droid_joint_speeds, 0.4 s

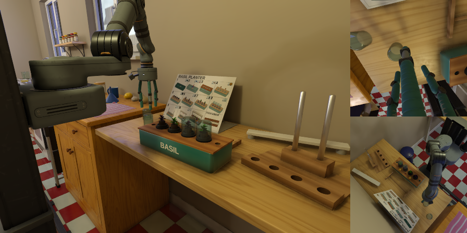R joints 8 -46 44 99 -11 44 -4, 525 222 124, 0 0 -100, 51 -86 0, 71. Torso joints 883. Base. Camera -111 -639 370, 66 69 -28, 72 -70 -2

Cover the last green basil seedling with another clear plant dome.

[-0.17, 0.10, 0.27, -0.28, 0.00, 0.01, 0.09, 0.44, 0.000, 0.000, 0.000, 0.000]
